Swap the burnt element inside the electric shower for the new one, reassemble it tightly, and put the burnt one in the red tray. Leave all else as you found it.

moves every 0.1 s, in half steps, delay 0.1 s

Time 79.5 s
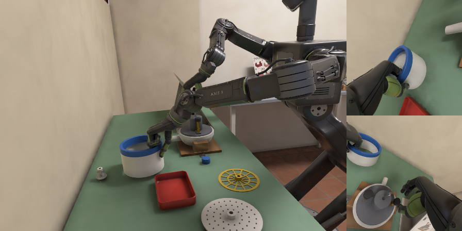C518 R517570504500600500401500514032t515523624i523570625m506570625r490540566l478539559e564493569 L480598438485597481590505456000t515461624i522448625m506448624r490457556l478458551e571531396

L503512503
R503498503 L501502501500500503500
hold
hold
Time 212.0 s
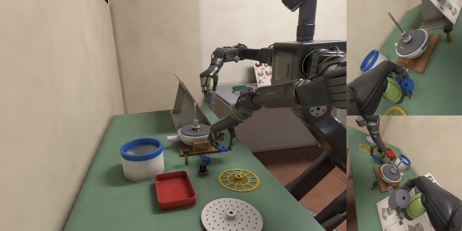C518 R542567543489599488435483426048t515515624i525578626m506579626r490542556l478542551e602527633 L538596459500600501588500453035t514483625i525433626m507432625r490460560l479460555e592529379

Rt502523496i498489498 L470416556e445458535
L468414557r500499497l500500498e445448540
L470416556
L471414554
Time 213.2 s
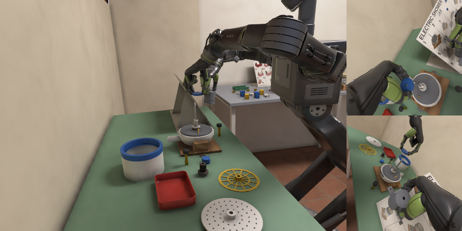C518 R542567544489599487435483426049t515515624i524578626m506579626r490542556l478542551e602527633 L519554492500600500588500453035t514483625i525434626m506432625r490458556l478458551e566505406

L497526506
L501524499
L503516497
L503508497
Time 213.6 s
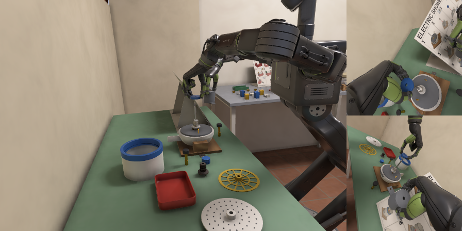C518 R542567544489599487435483426049t515515624i524578626m506579626r490542556l478542551e602527633 L518559493500600500588500453035t514483625i525434626m506432625r490458556l478458551e565507407

hold
Lt503476495r500499500
hold
L501498499
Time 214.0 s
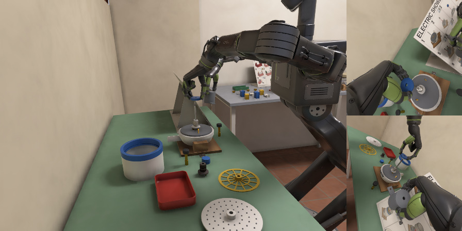C518 R542567544489599487435483426049t515515624i524578626m506579626r490542556l478542551e602527633 L518559493500600500588500453035t515483625i525434626m506432625r490457556l478458551e565507407

L499506501
L496514504
L496516501
L500512500
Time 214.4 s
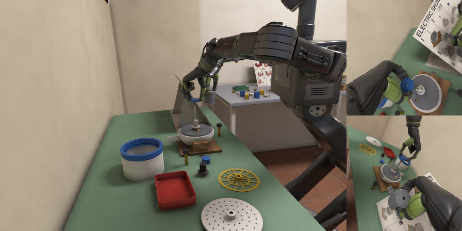C518 R542568544489599487435483426049t515515624i524578626m506579626r490542556l478542551e602527633 L517562493500600500588500453035t515483625i525434626m506432625r490457556l478458551e564509408

L501512499
L501510499
L501506499
hold
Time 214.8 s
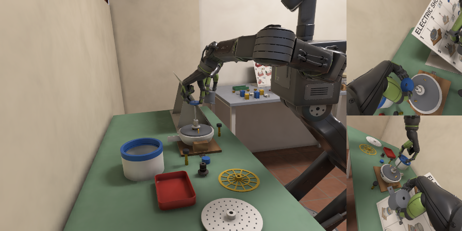C518 R542567544489599487435483426049t515515624i524578626m506579626r490542556l478542551e602527633 L517564493500600500588500453035t515483625i525434626m506432625r490457556l478458551e563510408

hold
hold
L504508499
L504518499
L501520499
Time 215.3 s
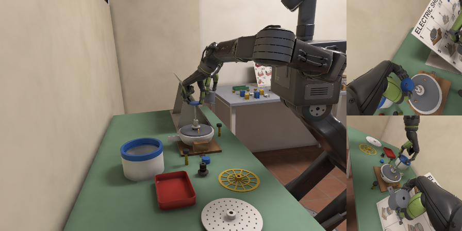C518 R542567544489599487435483426049t515515624i524578626m506579626r490542556l478542551e602527633 L518566493500600500588500453035t515483625i525434626m506432625r490457556l478458551e563511408

L500514497
L501506499
L501500499
hold
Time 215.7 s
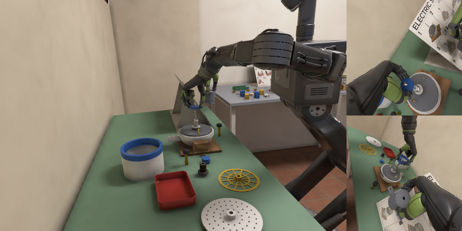C518 R542567544489599487435483426049t515515624i524578626m506579626r490542556l478542551e602527633 L517569493500600500588500453035t515483625i525434626m506432625r490457556l478458551e563512408

hold
L501524499e497506503
L501550499e493518504
L501556499
L501548499
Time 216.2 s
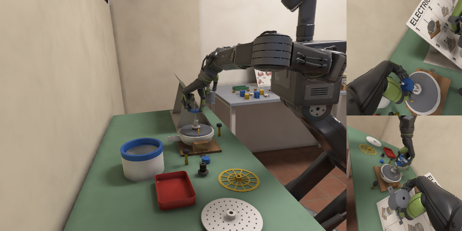C518 R542567544489599487435483426049t515515624i524578626m506579626r490542556l478542551e602527633 L517576493500600500588500453035t515483625i525434626m506432625r490457556l478458551e561515408

L503536497
L503522497
L501510499
hold
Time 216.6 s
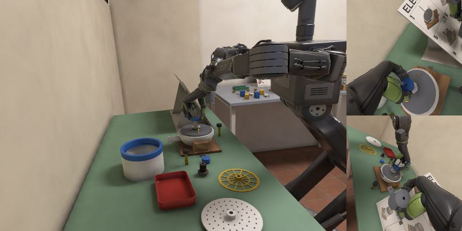C518 R542567544489599487435483426049t515515624i524578626m506579626r490542556l478542551e602527633 L517582493500600501588500453035t515483625i525434626m506433625r490457556l478458551e561519408

hold
hold
L503504497t501488498i498506498m500504499
Lt500499500i500499500m500500501
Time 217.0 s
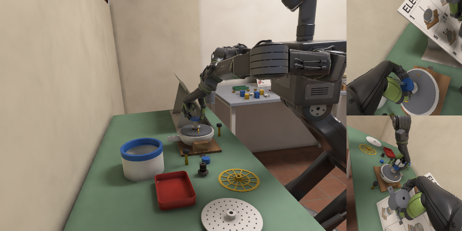C518 R542568544489599487435483426049t515515624i524578626m506579626r490542556l478542551e602527633 L517582493500600500588500453035t515483625i524434626m506432625r490457556l478458551e561519408

L503502497t500502500i500498500m500498500
R502492496 L503496497t500504500i501496500m500496500
R496462487 L503470497t500509500i500485500m500488500r500501502l500501501
R491430476501502499500t501523495 L501438499i499484500m500487500r500503503l501503503
R483418456503504497500 L503420497t500502500i499490500m500491500r500502506l501502505e511456500
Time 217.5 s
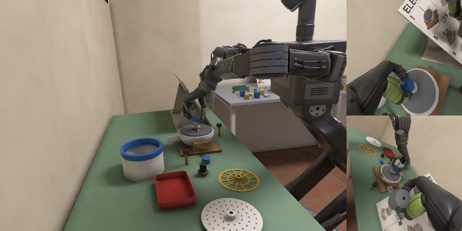C518 R541562542489599487435483426049t515515624i524578626m506579626r490542556l478542551e599524631 L517578493500600500588500453051t515490625i525424626m506424625r490458557l478459551e562516408

R474420437504504496500 L503416494t500497500r500501504e514454498
R469426425504504496500 L498424483i500501500r500500503l500500502
R466430420504504496500 L491442464t500497500r500500502l500499503
R465436418e430448425 L484484439r500500502
